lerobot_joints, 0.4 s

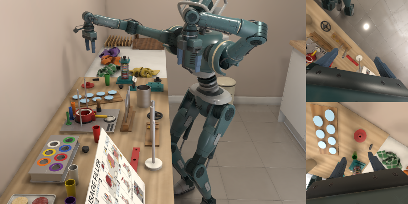R joints 106 60 -88 55 -92 107 -11, 499 -533 258, 0 0 -100, 11 -99 0, 65. L joints -21 129 44 92 -52 103 -152, 400 336 389, 0 0 -100, 0 100 0, 110. Torso joints 406. Base. Camera 1218 1322 826, -49 -76 -43, -84 54 1
{"right_j1.pos": 105.8, "right_j2.pos": 59.8, "right_j3.pos": -88.2, "right_j4.pos": 54.9, "right_j5.pos": -92.3, "right_j6.pos": 107.3, "right_j7.pos": -11.3, "right_grip.pos": 59, "left_j1.pos": -21.1, "left_j2.pos": 129.2, "left_j3.pos": 43.7, "left_j4.pos": 91.9, "left_j5.pos": -52.3, "left_j6.pos": 102.8, "left_j7.pos": -151.8, "left_grip.pos": 100, "t1.pos": 406.4, "forward.pos": 0.0, "left.pos": 0.0, "turn_left.pos": 0.0}

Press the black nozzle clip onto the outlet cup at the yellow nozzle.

{"right_j1.pos": 105.7, "right_j2.pos": 59.9, "right_j3.pos": -88.2, "right_j4.pos": 54.9, "right_j5.pos": -92.3, "right_j6.pos": 107.3, "right_j7.pos": -11.4, "right_grip.pos": 59, "left_j1.pos": -20.9, "left_j2.pos": 129.2, "left_j3.pos": 43.7, "left_j4.pos": 92.1, "left_j5.pos": -52.2, "left_j6.pos": 102.8, "left_j7.pos": -151.6, "left_grip.pos": 100, "t1.pos": 406.4, "forward.pos": -4.8, "left.pos": -5.0, "turn_left.pos": -1.3}
